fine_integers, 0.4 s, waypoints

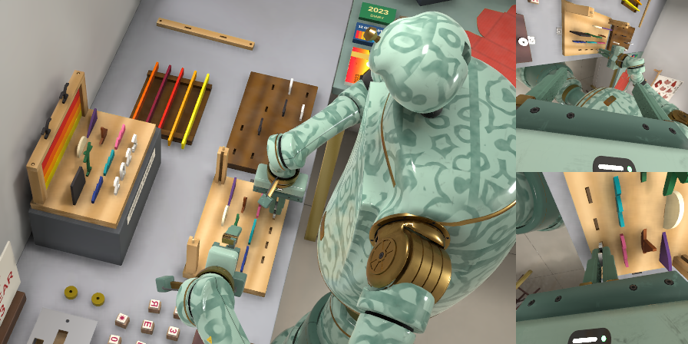R 237 -179 36, 0 -1 -100, 100 -9 0, 5. L 313 140 298, -9 -77 -64, -7 -63 77, 110. Base. Camera 269 944 1628, 1 -61 -80, -99 -13 9
23684,-17878,3580,23158,21099,-70,475,31349,14045,29820,22592,-1304,-621,11000,0,0,0

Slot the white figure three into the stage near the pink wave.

23751,-17868,2620,23161,21099,-70,32,31358,14038,29820,22594,-1305,-621,11000,-6,1,4
